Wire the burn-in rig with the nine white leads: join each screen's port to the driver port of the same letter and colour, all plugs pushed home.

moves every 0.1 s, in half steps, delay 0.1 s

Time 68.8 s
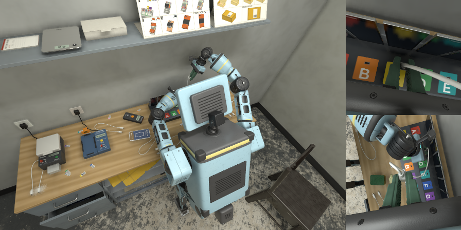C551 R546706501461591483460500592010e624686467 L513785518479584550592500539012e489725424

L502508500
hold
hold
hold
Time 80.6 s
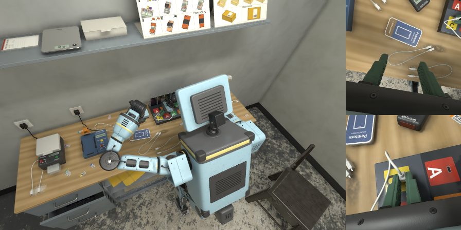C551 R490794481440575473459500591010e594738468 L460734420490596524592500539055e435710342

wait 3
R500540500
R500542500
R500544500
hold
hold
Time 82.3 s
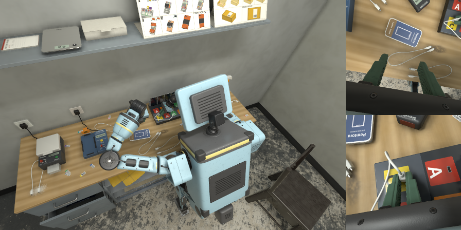C551 R490794481442577474459500591011e593736468 L459734420490596524592500539055e435709342

hold
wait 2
R500502500
R500502500500500500503
R502496502
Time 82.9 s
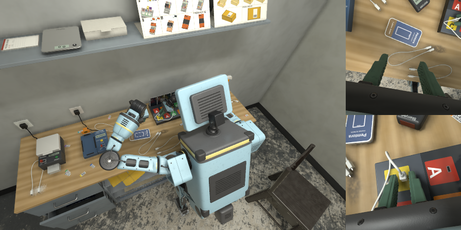C551 R490794481442577474459500591020e593736468 L460734420490596524592500539055e435709342

R504488503
R511470505
R515454504500500500503
R517436508
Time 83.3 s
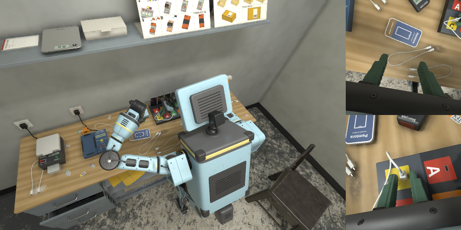C551 R492791481442577474459500591023e595734469 L460734420490596524592500539055e435710342

R519426508502500498500
R525428507505498493500
R531440506509498489500
R539458507514496484500
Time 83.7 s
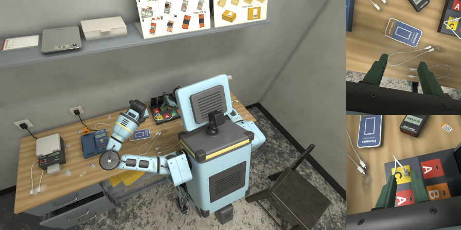C551 R496776483444579476459499591026e600724472 L460734420490596524592500539055e435709342

R550472510518496480500
R554484509521494477500
R556492511523494475503
R558494511523494473500
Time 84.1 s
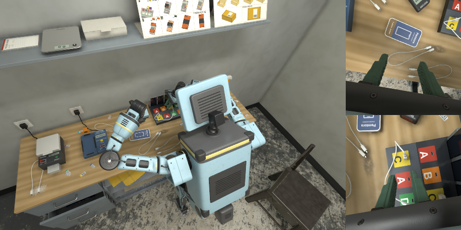C551 R506769485456589485456493589026e605712472 L460734420490596524592500539055e435710342

R560494511523494473500e513446488
R560492511521494473500e510448487
R558492509521494473500e504458487
R549494508517494476500
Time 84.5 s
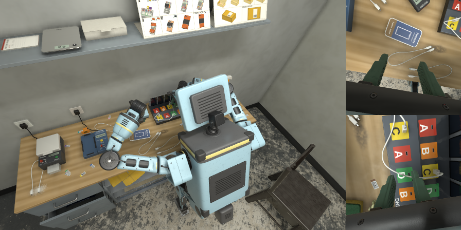C551 R519767487476597500450488586029e607701470 L460734420490596524592500539055e435710342

R539496507514496480500
R529496506510496485500
R518498502507498489500
R508498501
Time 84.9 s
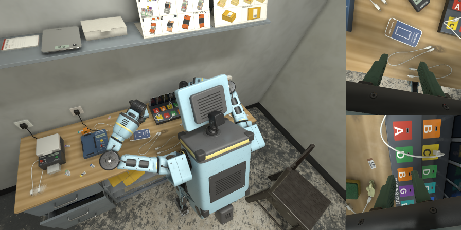C551 R529766489491599510445487582029e608696468 L460734420490596524592500539055e435710342

hold
hold
hold
B499501501
B497505506
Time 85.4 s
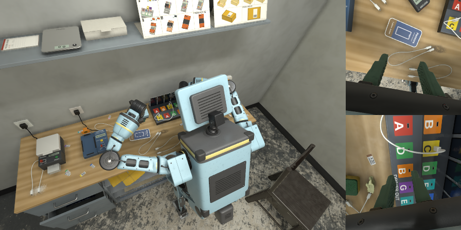C551 R530766489493599511445487582029e608695468 L460734420490596524592500539055e435710342

B494511514
B491518521
B488523527
B486527532
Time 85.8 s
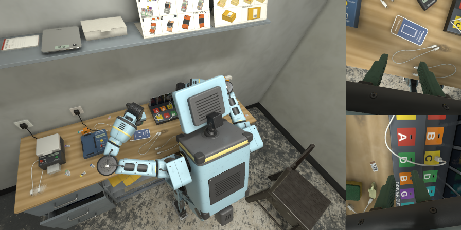C551 R522766483492599511441487580029e601695465 L454734412489596524590500543055e432710333

B484530536
B482532539
B482533541
B482534541
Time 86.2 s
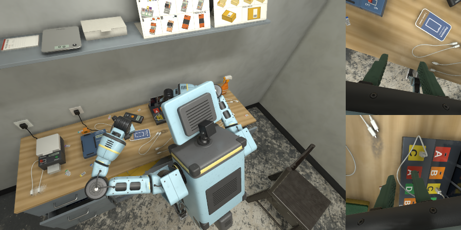C551 R499766464491599510433487573029e580695454 L440734386487596523585500552055e426710305

B482534541
B482532539
B484529535
B486525530
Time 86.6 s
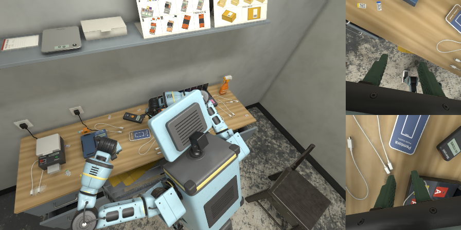C551 R476766439490599509425487564029e557695440 L426734355484596521578500562055e424710273

B489521525
B492516519
B495510513
hold
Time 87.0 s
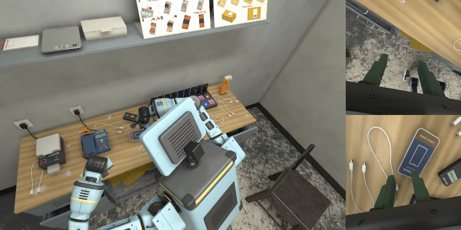C551 R463766422489599508420487558029e544695429 L420734334482596520573499568055e424710252

hold
hold
hold
hold
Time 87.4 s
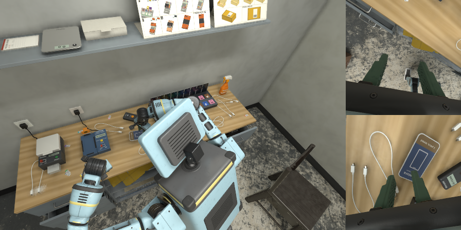C551 R462766421489599508419487557029e542695428 L420734332482596519572500569055e424710250

hold
hold
hold
R506504503504500498503
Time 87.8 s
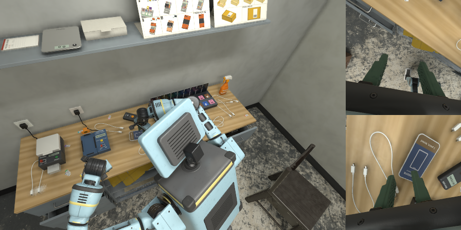C551 R462766421489599508419487557029e542695428 L420734332482596519572500569055e424710250

R513508506507498495506
R522514513515496490500
R533518520520496485505
R541524525526494483500
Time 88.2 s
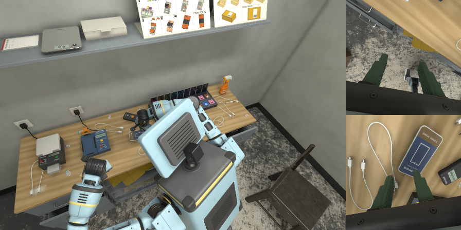C551 R465768423495599516417487555040e542694428 L420734332482596519572500569055e424710250

R548528528528494480505
R550530528529494476500
R550528530529494476505
R550528530529492476500e487510496
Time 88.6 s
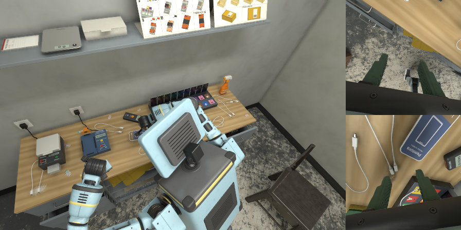C551 R476775429509593536413490548050e541692425 L420734332482596519572500569055e424710250

R550528530529494476505e489526505
R548532528527494476500e487534508
R545534525525496477500e487536508
R537538520522496481500e484536504
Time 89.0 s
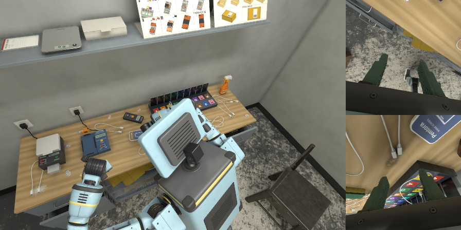C551 R487781435522581555409496542055e538697426 L420734332482596519572500569055e424710250

R528546515516498486500e485544506
R515548510509498493500e489550511
R507542505504500498503e493540509
R502532502
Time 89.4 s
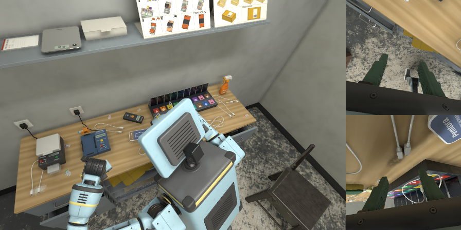C551 R492791438528572563409500541055e535706427 L420734332482596519572500569055e424710250

R500522500
R500512500
hold
hold
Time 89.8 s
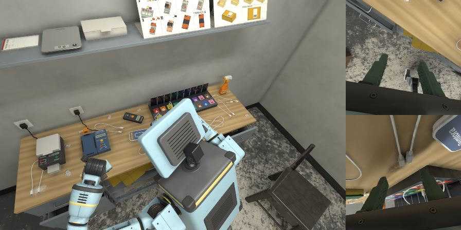C551 R492795438528572563409500541058e534710428 L420734332482596519572500569055e424710250

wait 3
R500504498500502500492
R498508498500504500473
R498516496500506498500
R498522496502508498479
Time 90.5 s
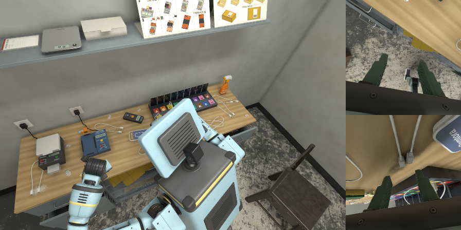C551 R492796438529572563409500542036e534711427 L420734332482596519572500569055e424710250

R495524495502508500500
R496524497500508500493
R498524498500506500500
R500524498500504500500e498526502
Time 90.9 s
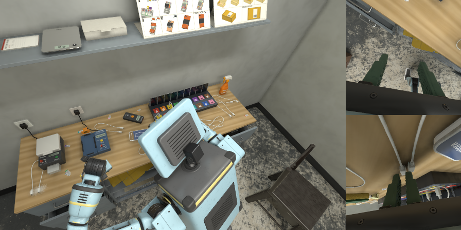C551 R491801437533572561412500548010e531716426 L420734332482596519572500569055e424710250

R500520498e503528508
R500516502e503526508
R500516502
R500518502
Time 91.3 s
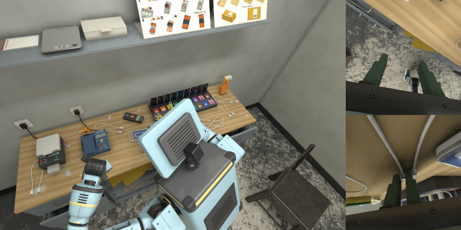C551 R491804437535571561413500549010e531721427 L420734331482596519572500569055e424710250

hold
hold
R500514502496498500503
R500510502496498500510
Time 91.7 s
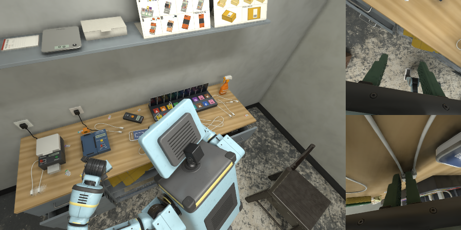C551 R491804437535570562413499550010e531721426 L420734331482596519572500569055e424710250

R500500504
R500490504496500500511
R500478502
R500472500500500500507
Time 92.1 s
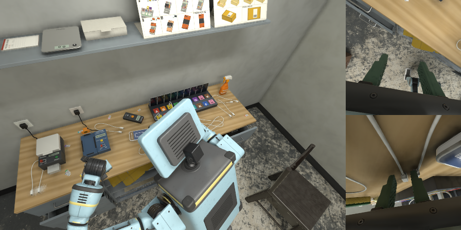C551 R491803437534572561413500549030e531720427 L420734332482596519572500569055e424710250

R500474498
R500478500500500500503
R498484500
R500490500
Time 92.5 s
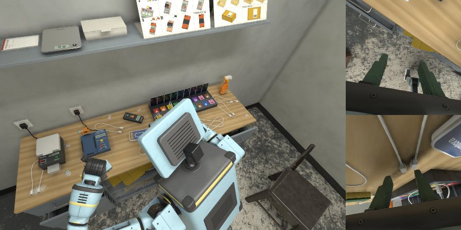C551 R491798437534572561413500549040e533717428 L420734332482596519572500569055e424710250

hold
hold
hold
R498506498500500500490
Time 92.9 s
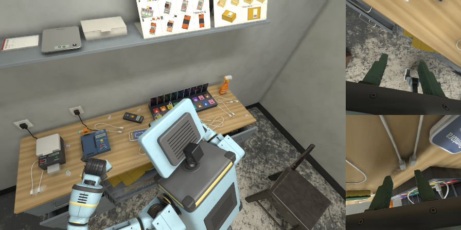C551 R491796437534572561413500549040e533716428 L420734332482596519572500569055e424710250

R498512496498500500476
R498518496
R498520496500500498495
R498516496
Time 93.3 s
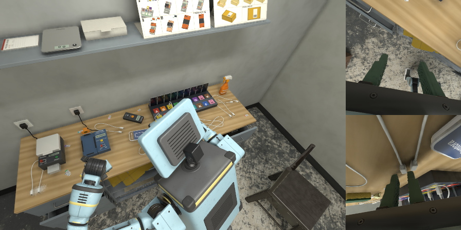C551 R490799436534572560413500549015e532718428 L420734332482596519572500569055e424710250

R498510496500500500500
R500512498
R502516502
R503516508
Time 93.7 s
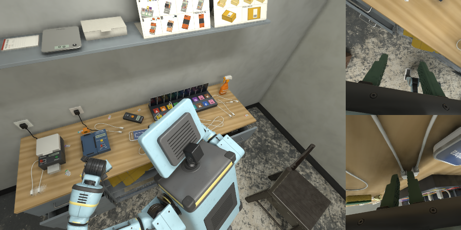C551 R490802435535572560413501549015e531720427 L420734332482596519572500569055e424710250

R505512511
R508508513
R510504515
R510500517
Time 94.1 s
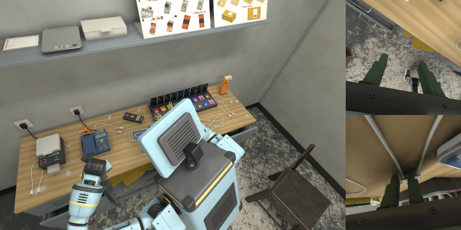C551 R491805438535572560413501549015e532721428 L420734332482596519572500569055e424710250

R508500517
R508502515
R507504511
R503504506
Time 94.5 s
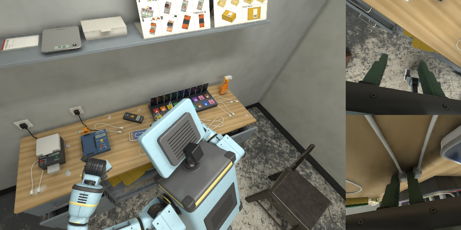C551 R493805441535572560413501549015e534721430 L420734332482596519572500569055e424710250

R500504502
hold
R500502500
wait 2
R500502500500500500485
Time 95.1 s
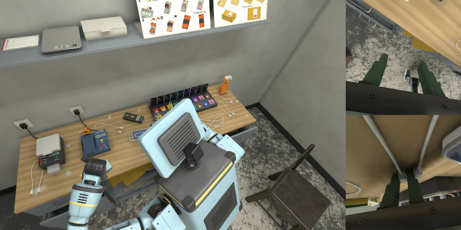C551 R494805442534572560413500549015e534721430 L420734332482596519572500569055e424710250

hold
hold
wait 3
R502496500
R502486500
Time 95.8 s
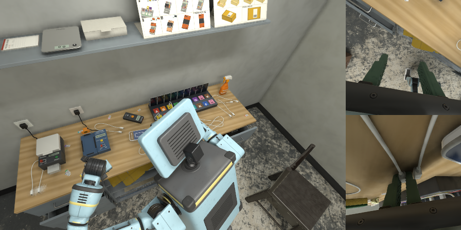C551 R493805442534572561413500549010e534721430 L420734332482596519572500569055e424710250

R500468500498502500500
R500450500496502502500
R500430500495500507500e524446511
R500414498491500509500e536434514
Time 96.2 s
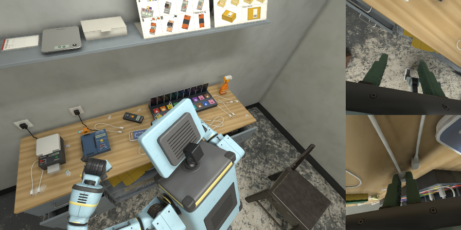C551 R494799442534573559413500550010e536717431 L420734332482596519572500569055e424710250

R502404498486502514500
R502404498480502517500
R502400498478502519500 L505500505500502500500
R501402496478502519500 L512504513500504500503
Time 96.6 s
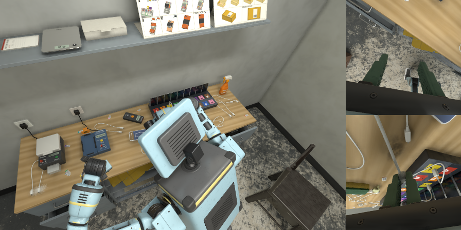C551 R494779441526582551414496550010e547703435 L420734332482596519572500569055e424710250

R502400498478504521500 L525508525502506500500
R502400498476504521500 L541512537504510500500
R502400498476502521500e557464507 L555518552506516501500
R501402496476502519500 L566524564506520501504
